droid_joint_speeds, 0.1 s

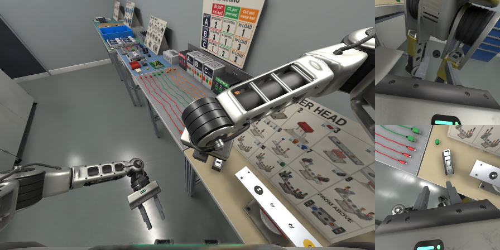R joints 97 18 -101 131 -105 94 138, 313 -58 1021, 31 -14 -94, -42 -91 0, 42. L joints 37 39 -92 80 -55 81 -128, 156 112 800, -82 -51 -27, -53 85 0, 39. Torso joints 489. Base. Head 0 49. Camera 118 0 1359, 66 0 -75, 0 -100 0

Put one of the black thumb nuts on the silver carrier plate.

[0.00, -0.01, 0.00, 0.01, 0.00, 0.01, 0.01, 0.62, -0.01, 0.02, 0.00, 0.03, -0.01, -0.02, 0.01, 0.64, 0.000, 0.000, 0.000, 0.00, 0.00, 0.00]
